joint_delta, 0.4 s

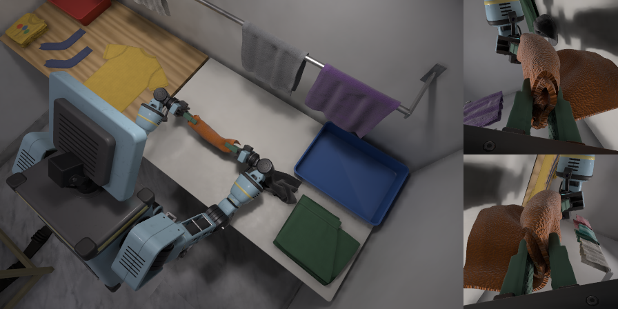R joints 52 9 5 70 87 -100 -23, 547 -146 132, 0 99 -17, -54 14 83, 17. L joints 52 -4 8 74 74 -98 -21, 548 60 132, 1 -98 -18, 54 16 -83, 16. Torso joints 447. Base. Camera 213 -483 1267, 25 25 -94, 61 -79 -5

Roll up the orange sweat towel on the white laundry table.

R490502502529507495806496 L490496504529501492801495
